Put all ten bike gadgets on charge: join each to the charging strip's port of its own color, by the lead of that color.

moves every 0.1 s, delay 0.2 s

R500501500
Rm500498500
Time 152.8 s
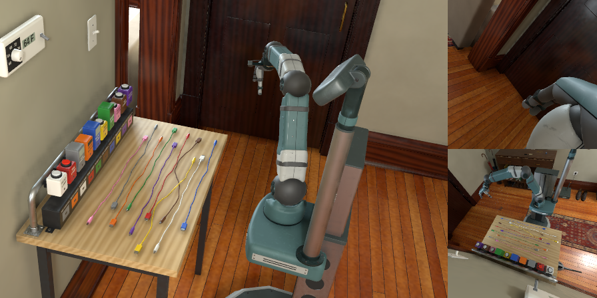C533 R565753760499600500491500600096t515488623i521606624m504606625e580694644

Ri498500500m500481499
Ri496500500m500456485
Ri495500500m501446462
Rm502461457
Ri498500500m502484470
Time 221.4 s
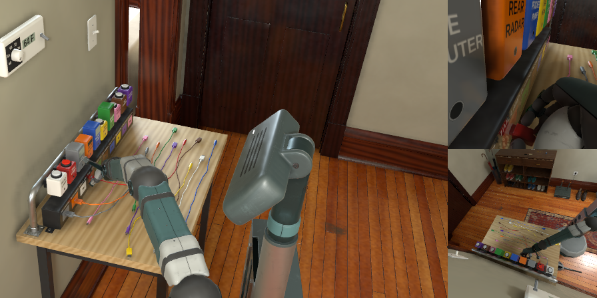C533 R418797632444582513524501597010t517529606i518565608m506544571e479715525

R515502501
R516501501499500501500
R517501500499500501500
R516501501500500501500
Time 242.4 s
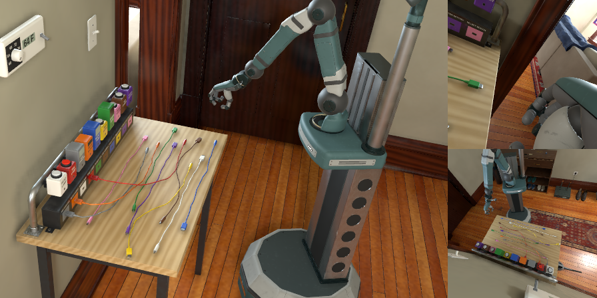C533 R525775742490599486419500559015t517526606i518568608m506543575e602653711

hold
hold
hold
hold
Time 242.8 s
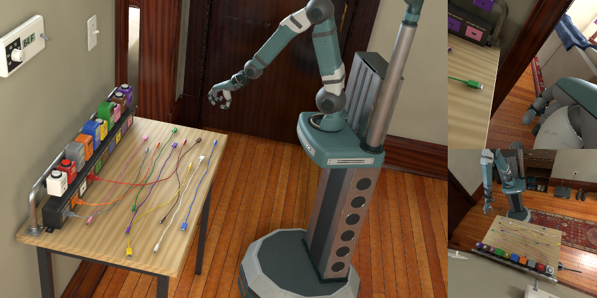C533 R524775743490598486419500559015t517526606i518568608m506543575e603653710

hold
hold
hold
R491503481501499499500 B500500500
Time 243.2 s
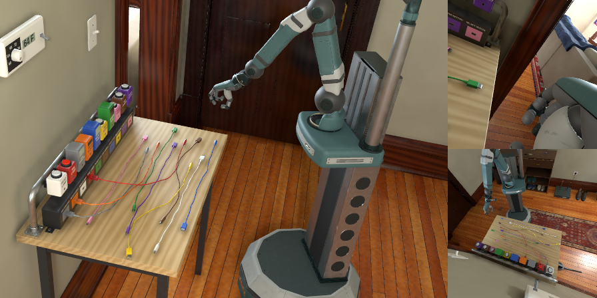C533 R525774743489598486419500559015t517526606i518568608m506543575e604652710

R488505475501498499500
R483509465501495499500
R480512455501492500500
R478515443501489499500
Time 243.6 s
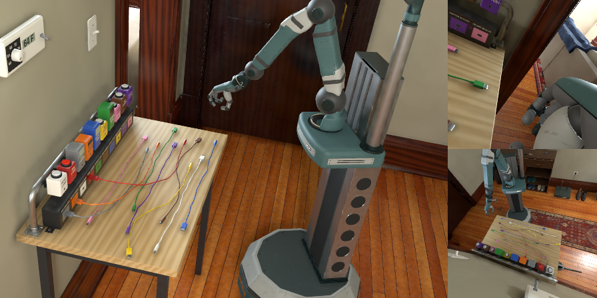C533 R524775739490598486417500556015t517526606i518568608m506543575e603652710

R477516435500488499500
R478517431500487499500
R480517429501486500500
R483517428501486500500
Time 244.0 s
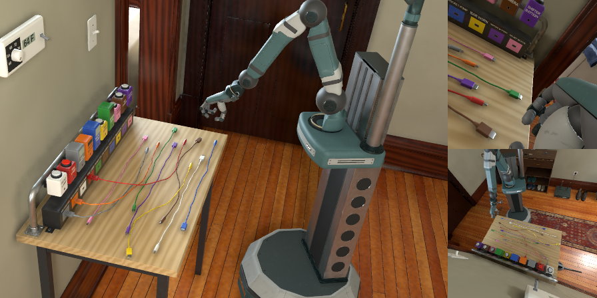C533 R518781722493599484409501542015t517526606i518568608m506543575e596655707

R486517427500487500500
R489515432500489500500
R492512438501491500500
R496508450501494500500
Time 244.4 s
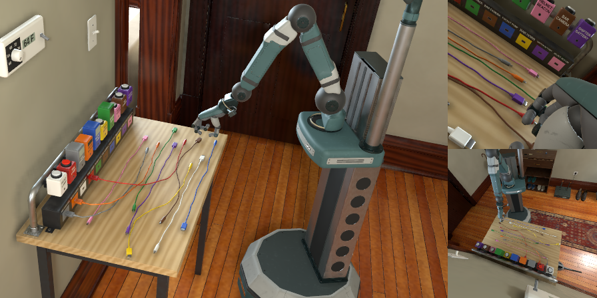C533 R513788701497599483403501523015t517526606i518568608m506543575e587659701

R498506460501496500500
R499503470
hold
hold
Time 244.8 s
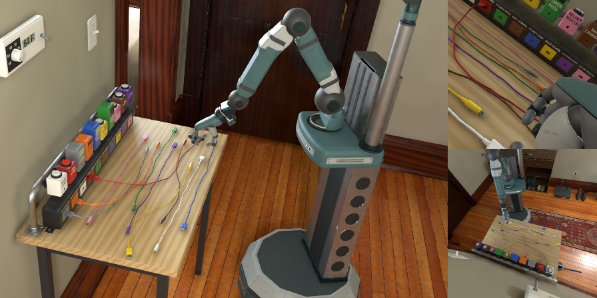C533 R512791690499598483401501514015t517526606i518568608m506543575e583661696

hold
R500509481501501501500
R501517480501500501500
R501526480
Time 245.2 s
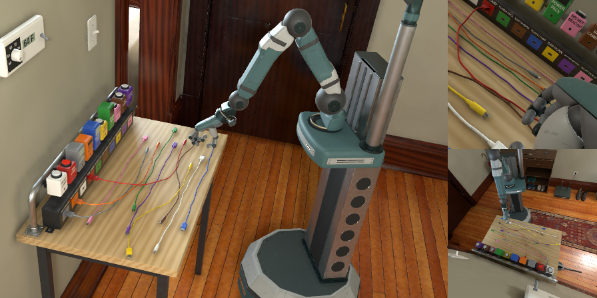C533 R512790688499598483401501514015t517526606i518568608m506543575e583661696

R500530482501500500500
R499528485501500500500
R499521488
R498514489
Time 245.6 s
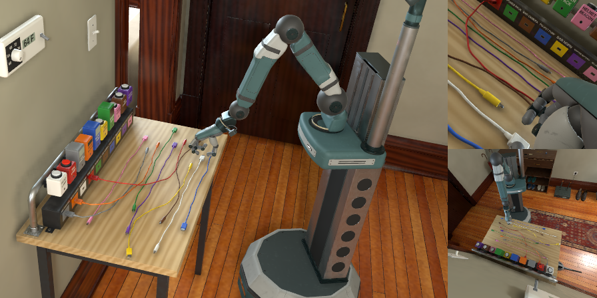C533 R513800686498598483401500513015t517526606i518568608m506543575e575667694

R499510490
hold
R500503491
hold
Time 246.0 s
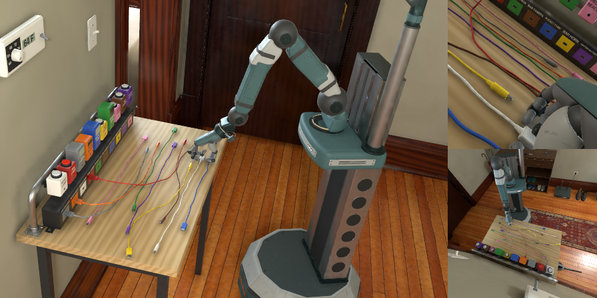C533 R512805685498598483401500512015t517526606i518568608m506543575e570672694

hold
R500502489
hold
Rt500503501i500496500
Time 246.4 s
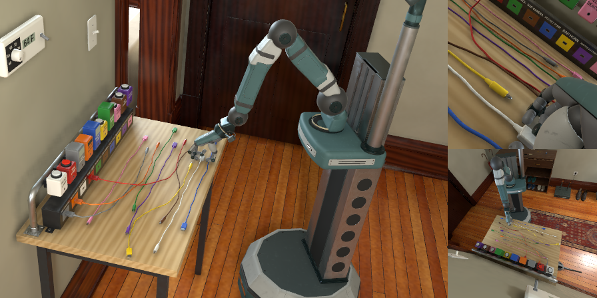C533 R512805686498598483401500513015t517526606i518568608m506543575e570672694

Rt500505500i500495500
Ri500495500
hold
Rt500502500
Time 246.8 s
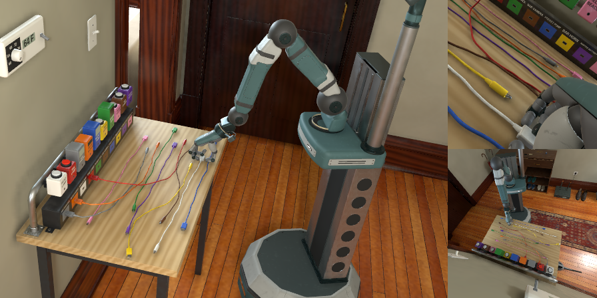C533 R513805686498598483401500513011t518528606i518564608m506543575e570671694

Rt500502500
Rt500500499i501497499
Rt501508496i502489495m500500497
Rt501500500i500499500m500500499
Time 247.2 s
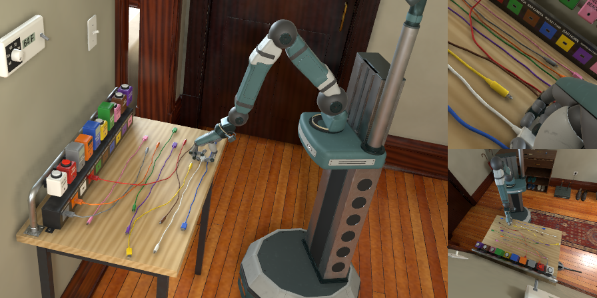C533 R513805685498598483401500512007t517531606i518563608m506543575e570672694

Rt500503500i500499500m500500499
Rt500505499i500497499m500500497
Rt500504499
Rt500502499i500497499m500500497
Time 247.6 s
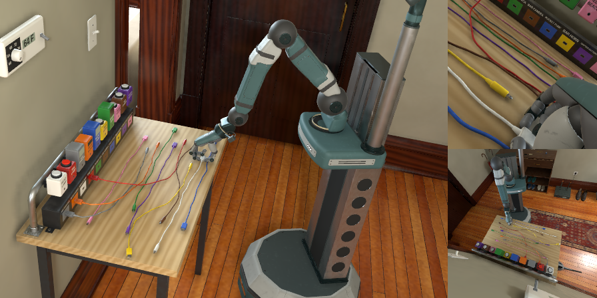C533 R512805685498598483401500512005t518532606i518560608m506543573e570672694

R500502489503498500500i500498499m500500497
R499502489505495500500t500501500
R499502488509490499500m500501500
R499501488513484499500i500498500m500500501
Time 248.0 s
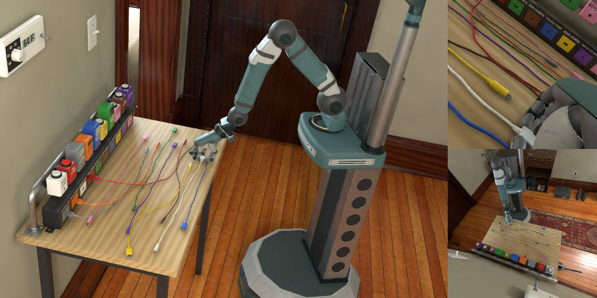C533 R513805686498599485401500510005t518533606i518561608m506543568e570672694

R499501488517479500500m500500502
R499502488519475502500t499500500m500500502
R499502487520473504500m500500502
R500502487520473505500m500500502
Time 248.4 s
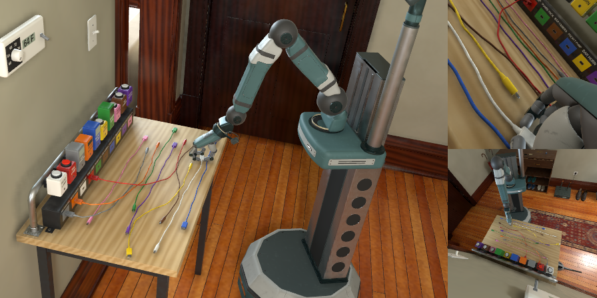C533 R512805686499600502401500485005t518532606i518561608m506543569e570671693

R501503488520474507500
R501503488520475510500
R501503488520476513500m500500501
R501504488521477515500
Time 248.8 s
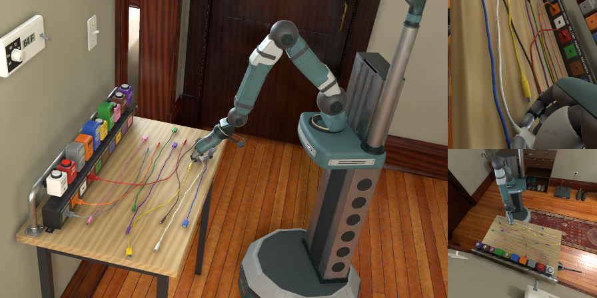C533 R511805687484595527414500449005t518532606i518561608m506543571e570671691

R501504489519480515500
R501504489517484515500
R500504490512489512500
R500504492508493509500
